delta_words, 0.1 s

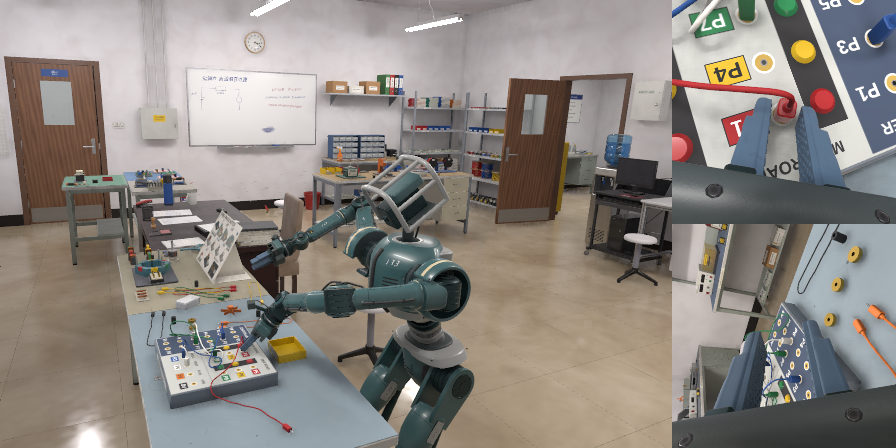R -302 613 1864, -84 36 -41, 4 79 61, 30. L -280 782 1520, -65 76 5, 7 0 100, 21. Base. Camera 846, 1 23 97, 100 -2 0

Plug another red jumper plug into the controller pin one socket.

R right 0 L right 8 up 10 near 1 B500500500
